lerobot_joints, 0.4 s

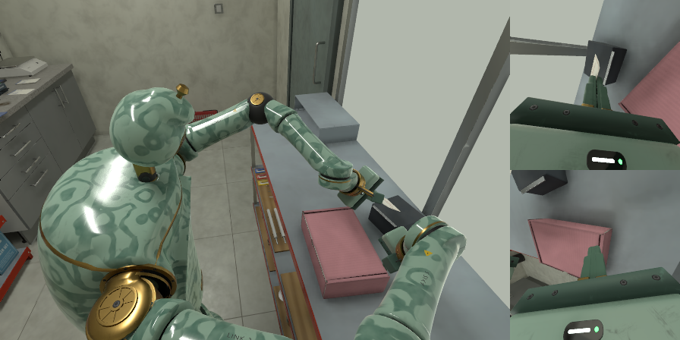R joints 110 33 -97 74 -91 84 1, 624 -134 138, 9 41 -91, 24 -89 -38, 0. L joints 124 9 -118 84 -140 78 -16, 688 53 174, 76 13 -64, -63 -10 -77, 0. Torso joints 247. Base. Camera 265 -480 722, 11 80 -59, 99 -16 -4
{"right_j1.pos": 110.3, "right_j2.pos": 32.6, "right_j3.pos": -96.5, "right_j4.pos": 73.9, "right_j5.pos": -91.3, "right_j6.pos": 83.9, "right_j7.pos": 0.9, "right_grip.pos": 0, "left_j1.pos": 124.1, "left_j2.pos": 9.0, "left_j3.pos": -117.6, "left_j4.pos": 83.7, "left_j5.pos": -140.3, "left_j6.pos": 77.6, "left_j7.pos": -16.4, "left_grip.pos": 0, "t1.pos": 247.0, "forward.pos": 0.0, "left.pos": 0.0, "turn_left.pos": 0.0}

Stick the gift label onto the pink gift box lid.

{"right_j1.pos": 110.6, "right_j2.pos": 32.8, "right_j3.pos": -96.5, "right_j4.pos": 74.1, "right_j5.pos": -91.4, "right_j6.pos": 84.0, "right_j7.pos": 1.0, "right_grip.pos": 0, "left_j1.pos": 129.8, "left_j2.pos": 10.7, "left_j3.pos": -116.5, "left_j4.pos": 104.2, "left_j5.pos": -142.5, "left_j6.pos": 81.5, "left_j7.pos": -8.3, "left_grip.pos": 0, "t1.pos": 245.2, "forward.pos": -0.1, "left.pos": 0.0, "turn_left.pos": 0.0}
